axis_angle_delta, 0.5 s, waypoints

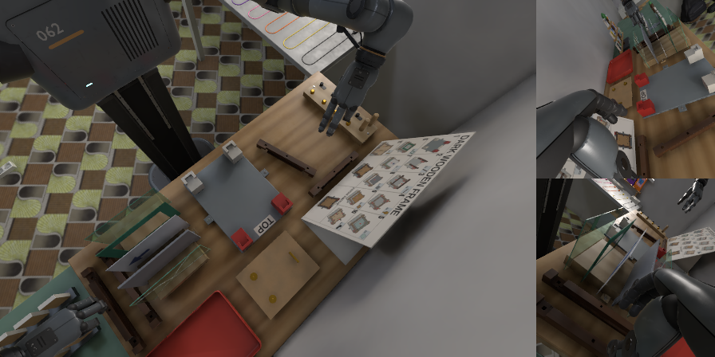R 413 -424 121, -1 1 -100, -2 100 1, 44, tips 17 17 123, 26 77 125, 6 77 125, -13 40 67. L 450 344 245, 1 0 -100, -35 94 -1, 96, tips 17 13 122, 29 -106 123, 6 -107 125, -13 -40 67. Base. Camera 604 -61 805, -23 26 -94, 67 74 4

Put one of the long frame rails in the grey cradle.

right position: 0.0 0.0 -6.1; rotation: -0.82 -0.54 -0.17 0.3; gripper: 4.4; thumb: 0.0 0.0 0.0; index: 0.0 0.0 0.0; middle: 0.0 0.0 0.0; ring: 0.0 0.0 -0.1
left position: 0.0 0.0 0.0; thumb: 0.0 0.0 0.0; ring: 0.0 0.0 0.0
base: 0.0 0.0 0.0
